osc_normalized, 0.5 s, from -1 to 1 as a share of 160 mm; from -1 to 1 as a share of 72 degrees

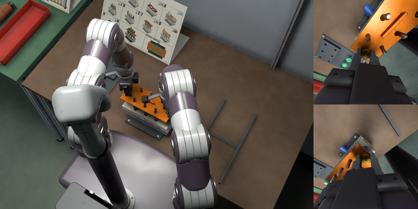R 371 82 181, 0 0 -100, -57 -82 0, 29. L 369 271 180, 0 0 -100, -88 -48 0, 28. Base. Camera -228 -276 1573, 38 26 -89, 52 -85 -3

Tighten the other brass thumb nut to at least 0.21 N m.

[0.003, -0.003, 0.000, -0.002, -0.003, -0.442, 1.00, -0.001, 0.000, -0.002, 0.004, 0.002, -0.437, 1.00, 0.000, 0.000, 0.000]
